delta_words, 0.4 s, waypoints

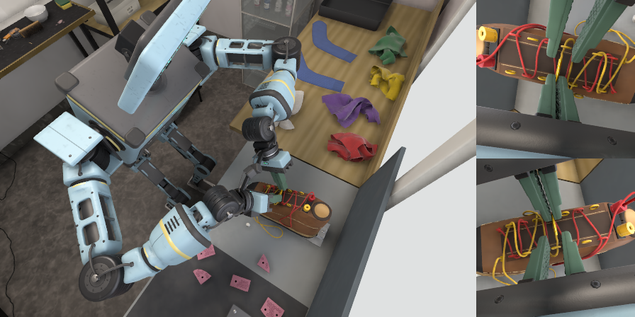R 83 718 265, 72 63 30, 69 -59 -42, 18. L 111 719 305, 37 79 -49, -69 59 43, 3. Base. Camera 876, -4 87 49, 100 4 0

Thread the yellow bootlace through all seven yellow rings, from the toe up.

R right 15 down 4 away 13 tipaway 2 ccw 1 tipright 1 L right 4 up 2 away 7 tipaway 0 close 3 B500500500
